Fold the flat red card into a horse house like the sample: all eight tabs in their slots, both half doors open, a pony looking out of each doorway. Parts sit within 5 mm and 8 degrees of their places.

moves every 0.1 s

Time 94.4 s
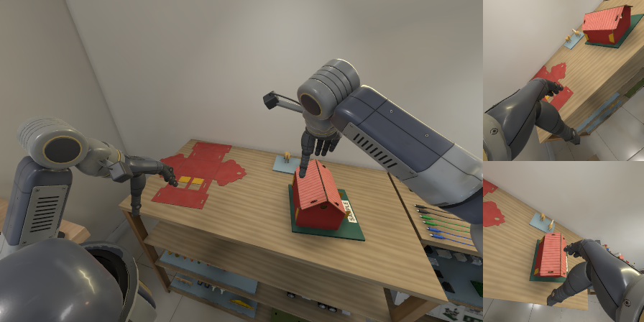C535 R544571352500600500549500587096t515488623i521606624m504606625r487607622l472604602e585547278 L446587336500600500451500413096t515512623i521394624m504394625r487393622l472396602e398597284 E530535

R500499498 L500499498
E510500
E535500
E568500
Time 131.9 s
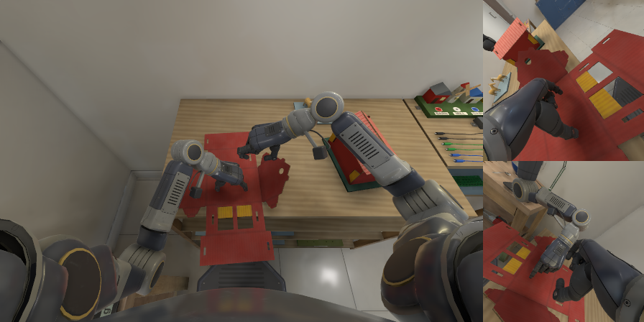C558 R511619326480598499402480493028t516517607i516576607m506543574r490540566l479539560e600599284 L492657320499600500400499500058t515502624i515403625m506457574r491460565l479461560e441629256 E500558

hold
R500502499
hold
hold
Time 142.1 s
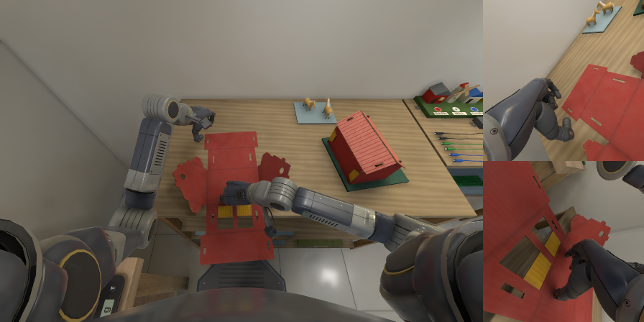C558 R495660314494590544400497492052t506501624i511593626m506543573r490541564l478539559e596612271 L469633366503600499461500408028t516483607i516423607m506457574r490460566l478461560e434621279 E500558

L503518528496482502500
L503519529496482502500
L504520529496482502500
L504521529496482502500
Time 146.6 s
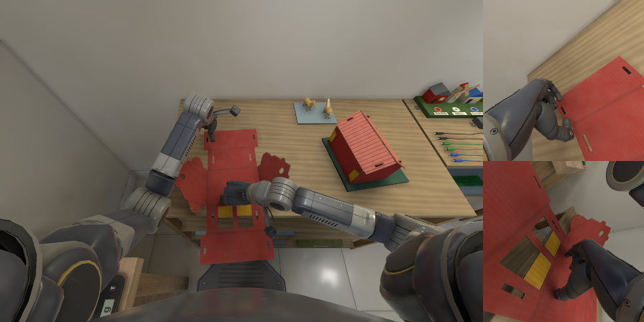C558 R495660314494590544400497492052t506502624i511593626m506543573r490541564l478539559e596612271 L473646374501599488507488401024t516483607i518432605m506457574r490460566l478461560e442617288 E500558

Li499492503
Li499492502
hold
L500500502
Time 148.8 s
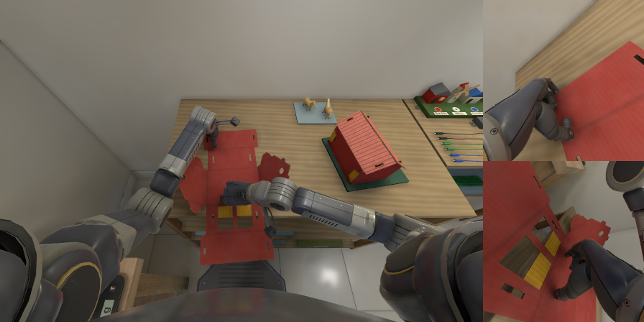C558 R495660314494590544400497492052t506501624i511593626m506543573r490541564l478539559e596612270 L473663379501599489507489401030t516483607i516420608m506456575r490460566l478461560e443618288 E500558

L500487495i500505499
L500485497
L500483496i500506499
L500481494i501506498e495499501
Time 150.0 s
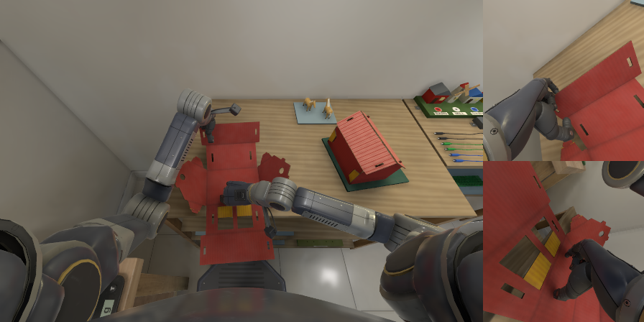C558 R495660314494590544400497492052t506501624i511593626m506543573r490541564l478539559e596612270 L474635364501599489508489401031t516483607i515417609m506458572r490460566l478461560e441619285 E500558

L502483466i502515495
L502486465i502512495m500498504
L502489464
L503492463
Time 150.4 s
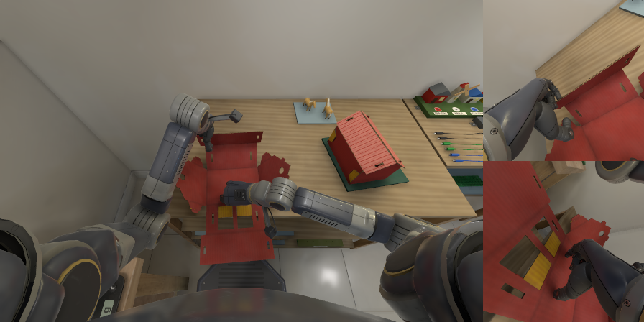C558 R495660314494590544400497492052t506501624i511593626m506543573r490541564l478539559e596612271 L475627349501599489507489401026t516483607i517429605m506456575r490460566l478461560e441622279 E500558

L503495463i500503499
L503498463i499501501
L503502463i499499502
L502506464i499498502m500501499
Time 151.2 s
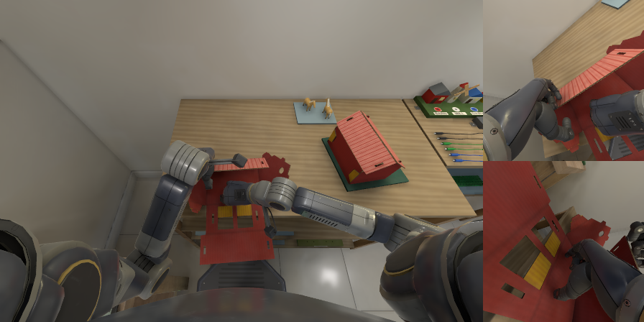C558 R495660314494590544400497492052t506502624i511593626m506543573r490541564l478539559e596612271 L477630318501599489507489401027t516483607i516426607m506456575r490460566l478461560e444630255 E500558

L501515479i499497501
L501515481
L500512487i499498501
L500508493i499500501
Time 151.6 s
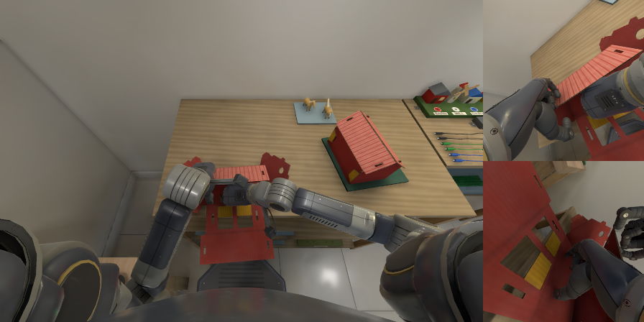C558 R495660314494589545400497492052t506502624i511593626m506543573r490541564l478539559e596612270 L478634310501600490507490401030t516483607i516420607m506456574r490460566l478461560e446630240 E500558

hold
Li499504502
hold
Li500505502
Li500505502
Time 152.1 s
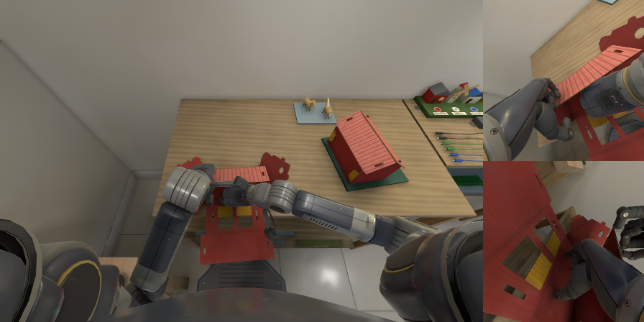C558 R495660314494588547400497492052t506501624i511593626m506543573r490541564l478539559e596613269 L478634310501600491507491401030t516483607i516420607m506456574r490460566l478461560e446630239 E500558

Li500506502
Li500506502
L499502505i500506502
L498494515497500500500i500507502
L497486523
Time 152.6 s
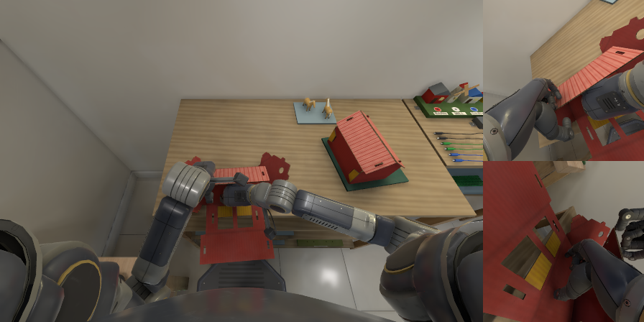C558 R495660315494589546400497492052t506502624i511593626m506543573r490541564l478539559e596613270 L478633312501599489507489401027t516483607i516426609m506456574r490460566l478461560e445631245 E500558

L497480527
L498480526i499500500e492493550
L498480525i499499499e493490545
R504514503 L497482522i499498499e504492531
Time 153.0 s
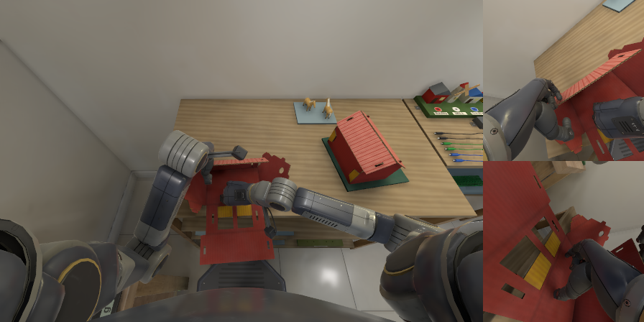C558 R495660314494590544400497492052t506502624i511593626m506543573r490541564l478539559e596612271 L477624322501599488507488401027t516483607i516426609m506456574r490460566l478461560e442628266 E500558

R505509501 L497486515i499498499e520497512
R505504498497500497500 L496490509501500500500i499498499e530501499
R503499496 L496491506e535501494
R502495494497501498500 L496492503500500500500i499499499e536499494
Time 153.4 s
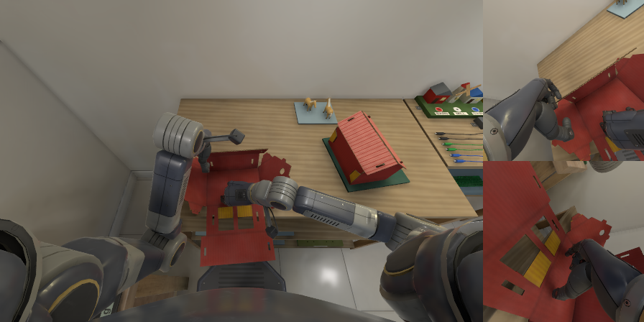C558 R496660313496591542400499492054t511500624i513596626m506543573r490541564l478539559e597611270 L476618327501599489507488401029t516483607i516424608m506456574r490460566l478461560e455627267 E500558

R502491493i502499500 L495492502e533496496
R500487493499500500500t501498500i501501500m500500501r500500502l500500501 L495491503i500499500e531494499
R501483494498500500500 L491487504e539489501
R502479493498501500500 L487483504e546483504
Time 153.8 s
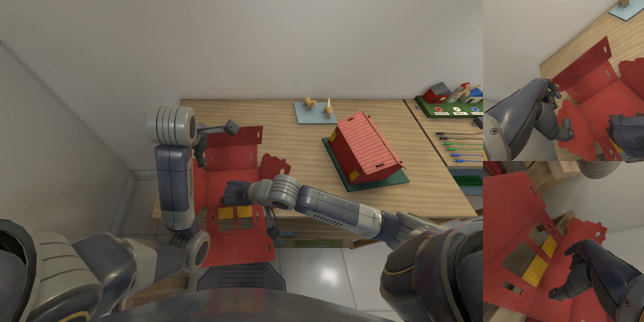C558 R497654310497592539400500493057t515498625i515596626m506543574r490541566l478539559e597611271 L473614329501599488507488401029t516483607i516423607m506456574r490460566l478461560e470624268 E500558

R503477493498501501500 L486482503e544479508
R508473495496503502500 L489487501e531482508
R515466499494507504500 L495494500i500501500e513491504
R521463503493510506500
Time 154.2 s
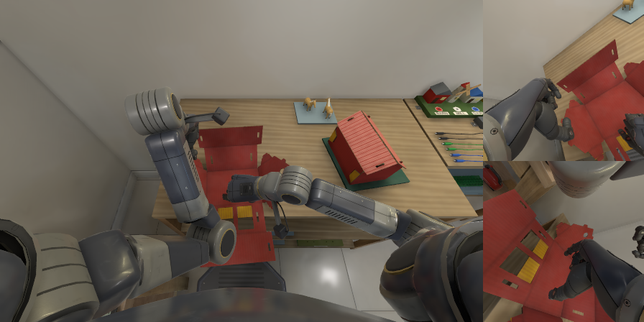C558 R501642308496594534400496499058t515497625i515596626m506543574r490541566l478539560e601608270 L469608330501599488507488401029t516483607i516423608m506456574r490460566l478461560e484617270 E500558

R525466507492511508500
R526468509491512509500
R527469510491512509500
R527470511491512508500
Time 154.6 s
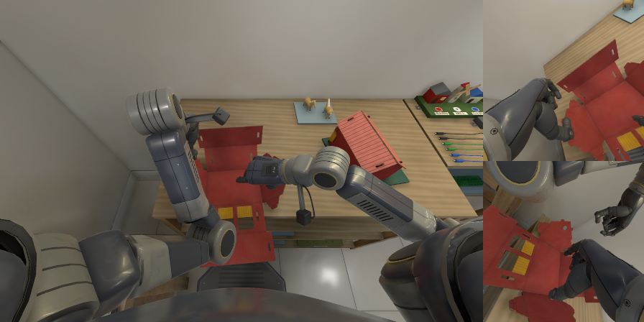C558 R512627312488597523403484518058t515497625i515596626m506543574r490541566l478539560e609603262 L469608330501599488507488401029t516483607i516423608m506456574r490460566l478461560e484617270 E500558

R527470511491512508500
R527470510492512508500
R526470510492512508500
R520476507493509506500
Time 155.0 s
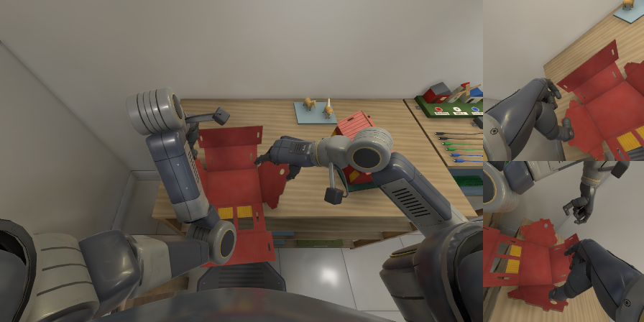C558 R524613317479597513411475538058t515497625i515596626m506543574r490541566l478539560e613599256 L469608330501599488507488401029t516483607i516423608m506456574r490460566l478461560e483617270 E500558

R509489503497504503500
hold
R498501499500500500500
hold
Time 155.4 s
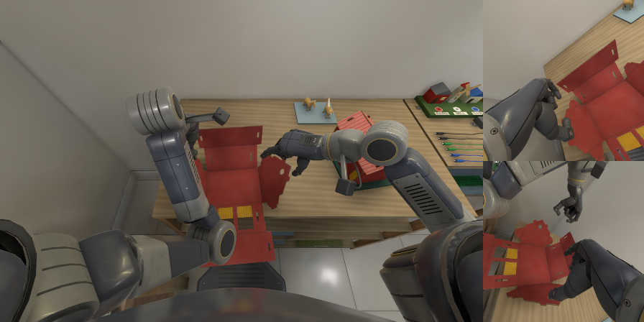C558 R527611317476597511413474542058t515497625i515596626m506543574r490541566l478539560e614599255 L469608330501599488507488401029t516483607i516423608m506456574r490460566l478461560e483617270 E500558

hold
L499500498
L499499497
L498499496
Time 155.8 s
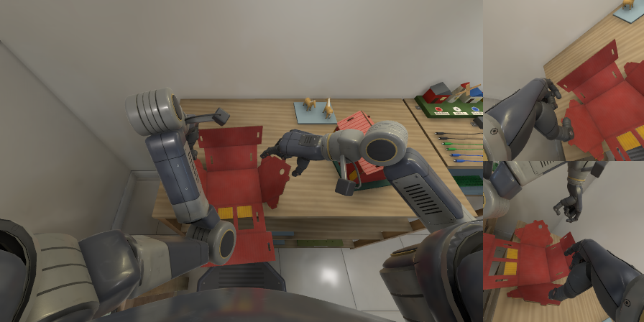C558 R527611317477597511413474542058t515497625i515596626m506543574r490541566l478539560e614599255 L469608329501599488507488401029t516483607i516423608m506456574r490460566l478461560e483617270 E500558

hold
R499499498
hold
R499499499
Rt500499500i500501499m500500501
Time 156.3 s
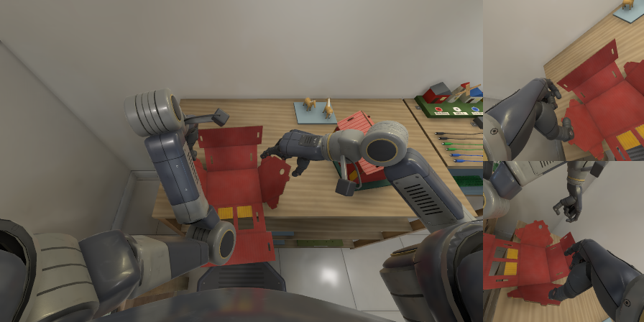C558 R527610317477597511413474542058t515497625i515596626m506543574r490541566l478539560e614599255 L469608329501599488507488401029t516483607i516423608m506456574r490460566l478461560e483617270 E500558

Rt500492498i501510496m499503510r499500504l501500501
Rt499481494i503520491m498524533r498507526l501500514
Rt499474488i505528485m497561538r497539546l497516538
Rt501475484i504519489m499574522r498576536l492557540
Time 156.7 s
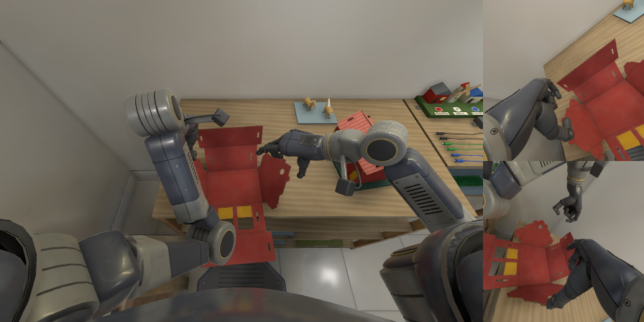C558 R527610317477597511413474542096t514478619i518617617m504569610r489550597l479540579e614599255 L469608329501599488507488401029t516483607i516423608m506456574r490460566l478461560e483617270 E500558

Rt501485488i503513491m500561499r499574512l490582509
Rt501494493i501506495r499544494l493565484
Rr500517493l499529480
Rt500500499m500503498r500510494l501508491
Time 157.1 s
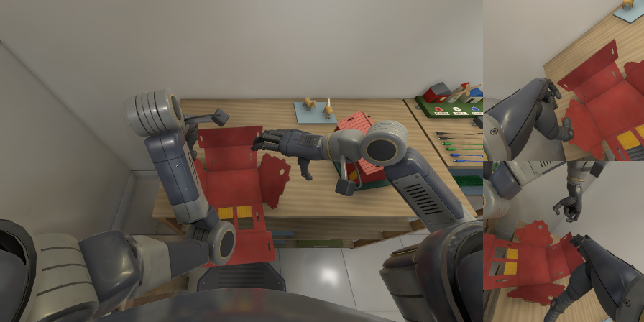C558 R527610317477597511413474542096t515464606i521630607m504629609r488624609l469622587e614599255 L469608329501599488507488401029t516483607i516423608m506456574r490460566l478461560e483617270 E500558

Rl501503496 Lt500501501i500498501m500500501
Lt501508508i500488505m500497511r500500504l501501501
Lt502523513i501468506m498479532r499493526l501501512
Lt501538507i503460501m498439538r496460546l497483538
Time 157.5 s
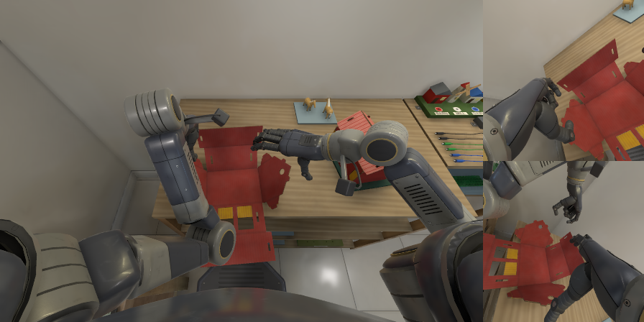C558 R527610317477597511413474542096t515464606i521630607m504630608r488631605l470624584e614599255 L469608329501599488507488401049t517493616i516408614m505451590r491460576l479462564e483617270 E500558

Lt497543491i505466495m499427522r493423535l492442540
Lt497529487i504480494m500438499r498422509l488419511
Li502490495m500471491r503451491l494438487
Lt500503496m500488495r503481491l499473483
